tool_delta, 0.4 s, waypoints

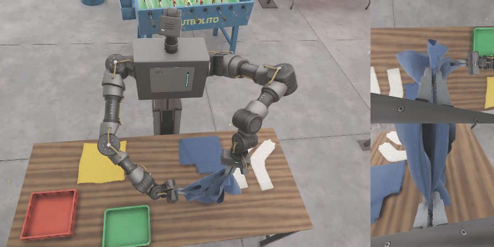R 94 1264 427, 79 59 18, 22 -1 -97, 4. L 259 947 407, -10 97 -23, -99 -7 14, 5. Base. Camera 2239, 6 82 57, 100 -8 0

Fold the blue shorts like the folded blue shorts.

R493497460499487501496 L492492508508501472497 B500500500
